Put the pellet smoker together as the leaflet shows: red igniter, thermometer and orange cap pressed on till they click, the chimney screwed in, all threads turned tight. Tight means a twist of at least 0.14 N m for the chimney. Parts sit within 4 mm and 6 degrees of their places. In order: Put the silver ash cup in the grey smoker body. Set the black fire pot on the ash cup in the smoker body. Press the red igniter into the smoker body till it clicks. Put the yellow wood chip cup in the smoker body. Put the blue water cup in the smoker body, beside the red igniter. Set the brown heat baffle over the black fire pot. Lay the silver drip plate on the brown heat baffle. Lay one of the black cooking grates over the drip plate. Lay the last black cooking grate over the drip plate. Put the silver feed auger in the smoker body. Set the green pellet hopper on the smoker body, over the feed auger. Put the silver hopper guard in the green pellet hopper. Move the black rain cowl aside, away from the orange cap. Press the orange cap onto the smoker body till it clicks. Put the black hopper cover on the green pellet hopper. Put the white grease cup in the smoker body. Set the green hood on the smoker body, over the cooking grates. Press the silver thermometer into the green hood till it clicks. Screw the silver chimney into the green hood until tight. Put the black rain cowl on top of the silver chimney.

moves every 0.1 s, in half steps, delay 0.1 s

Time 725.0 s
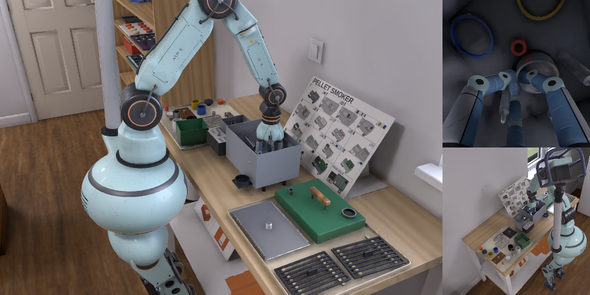C530 R541680547499600500418500558002t500491647i507507646m493501644e498543536

Rt500493500i508502500m492505501
Ri509501500m489507502
R504502501i509500500m488508503
Rt500498500i507500501m489506503
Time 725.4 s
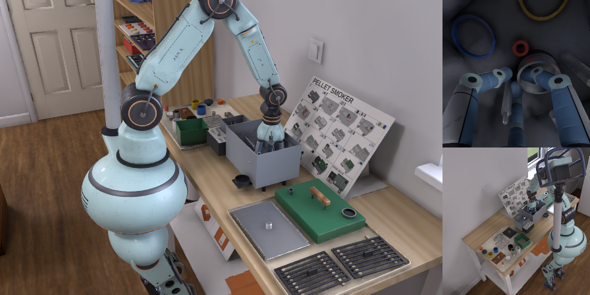C530 R542680547499600500419500558016t500484647i514508645m487509645e498543536

Rt500499500m491503503
hold
hold
Rt500505500i499500501m503497500
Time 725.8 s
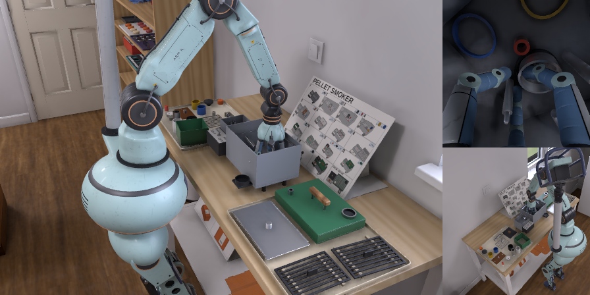C530 R542680547499600500419500558024t500483647i516508646m479512648e498543536

Ri497500501m506496499
Rt500505500m504498499
Rt500505500i496499501m501499499
Rt500505500i496498500m500499499
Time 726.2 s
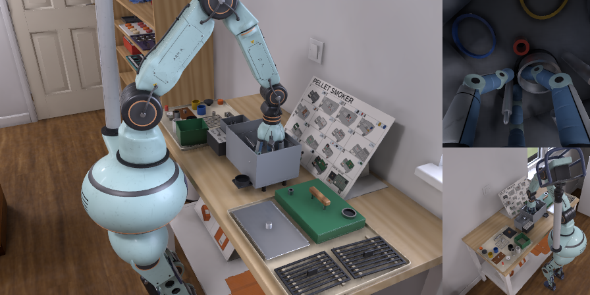C530 R542680547499600500419499558016t500489647i513507646m482512647e498543536

Rt500505500i496498500
Rt500505500i501500500
Rt500502498i497498498m505496498
Rt500507495i489494494m513492494
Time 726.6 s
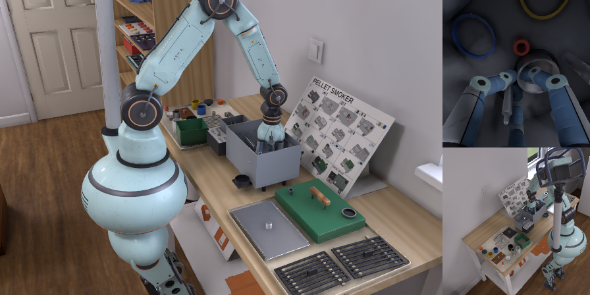C530 R542680547499600500419500558011t500494647i511506647m482512647e498543536

Rt500510493i485491491m517489491
Rm512491493
Rt500511494i486490491m512491493
Rt500512493i485489489m513490492
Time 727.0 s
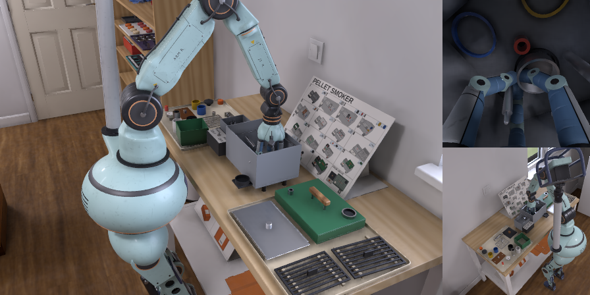C530 R542681547500600500419500558004t500495645i508506645m488509645e498543537

Rt500513491i483488487m514489490
hold
R499496496t500513492i483487488
R499486496m514489491
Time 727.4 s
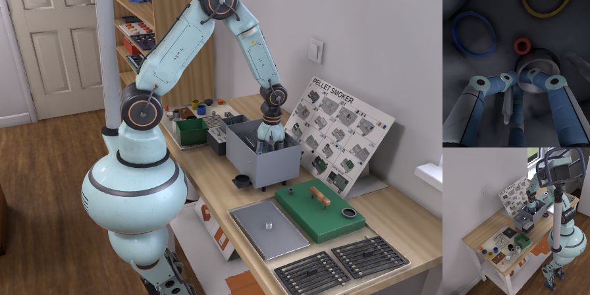C530 R542681547500600500419500558003t500495644i508506645m488509645e498543537

R499476496
R500468498i483485486m507493495
R502472500t500511493i483485486m512492492
R502482500
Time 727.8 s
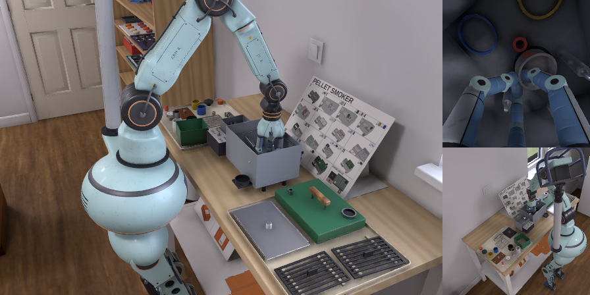C530 R542676547500600500419500558000t500496644i509506646m492505642e496541536

hold
hold
hold
R503506506500508500500
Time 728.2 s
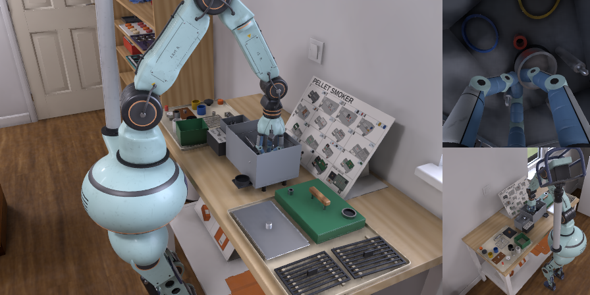C530 R542675547500600500419500558000t500496644i509505646m493505642e494540535

R504512510500516500500
R503516508500512500500
R503516504
R502512500
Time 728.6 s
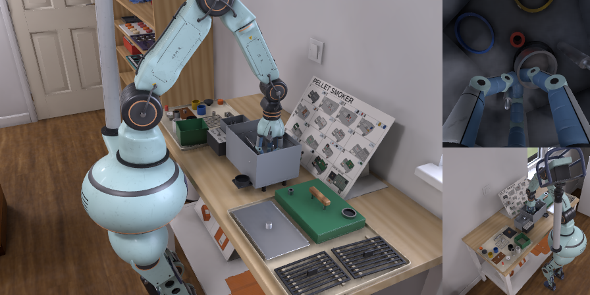C530 R542677548500600500423500564000t500496644i510505646m493506642e496541536

R500508498t500510494i481486485
R498506498
R498506498
R500506500t500508496i484488488m507494495
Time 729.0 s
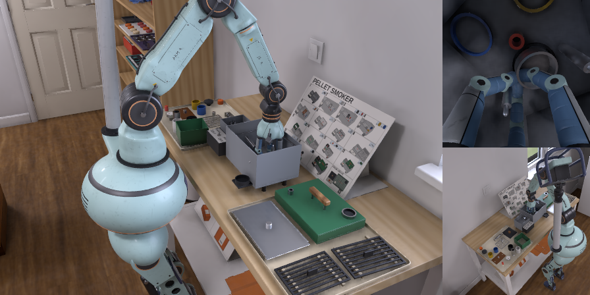C530 R542679548500600500423500564000t500496644i509505645m493505642e497542537

R502504500t500506497i488490491m504496497
R504504501
R504504501
Rt500508495i485489489m506495495
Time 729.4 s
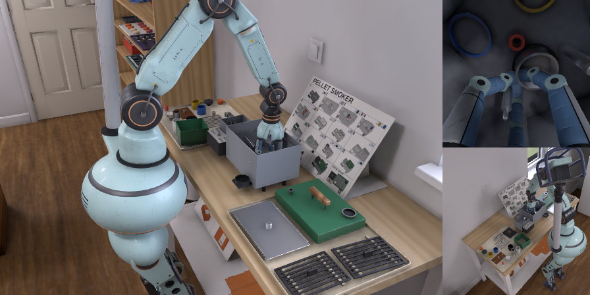C530 R542680548500600500423500564000t500495645i510504645m493505642e498543537

Rt500510494i483488487m508494494
Rt500511493i481487485m510492492
Rm510493493
Rt500508496i486490490m507495495
Rt500503499i495496497m502498499
